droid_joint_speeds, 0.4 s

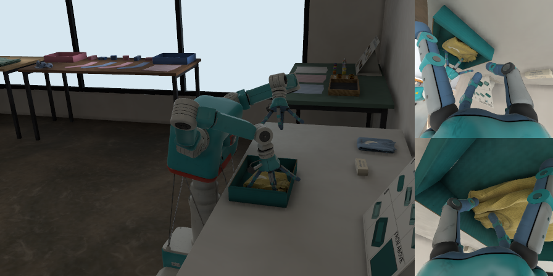R joints -7 134 16 117 -58 55 112, 434 -378 39, 23 4 -97, -19 98 0, 29, tips 0 -21 123, 96 0 109, 0 21 123, -92 0 112. L joints 113 41 -58 108 99 -71 9, 398 -61 167, 18 -56 -81, 4 83 -56, 15, tips 0 14 123, 94 0 110, 0 -14 123, -94 0 110. Torso joints 220. Base. Camera 699 -1791 781, -33 88 -35, 94 34 -4

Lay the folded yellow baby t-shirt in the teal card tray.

[-0.02, 0.01, 0.00, 0.01, -0.01, -0.03, 0.01, 0.77, 0.000, 0.000, 0.000, 0.000, 0.000, 0.000, 0.000, 0.000, 0.000, 0.000, 0.000, 0.000, 0.00, 0.00, 0.00, 0.00, 0.00, 0.00, 0.00, 0.88, 0.000, 0.000, 0.000, 0.000, 0.000, 0.000, 0.000, 0.000, 0.000, 0.000, 0.000, 0.000, 0.000, 0.000, 0.000, 0.000]
